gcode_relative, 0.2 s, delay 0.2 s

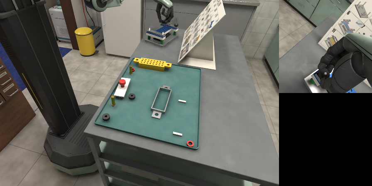R 465 538 970, 0 1 -100, 99 17 0, 14, tips 11 37 147, 31 68 149, 9 74 150, -13 52 67. Camera 704 -603 1370, -24 69 -68, 94 34 1

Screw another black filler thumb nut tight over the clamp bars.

G91 G1 X-0.6 Y0.4 Z0.0 A0.3 B0.1 C-8.9 S0.3
M100 (thumb) 1.5 1.1 -0.1
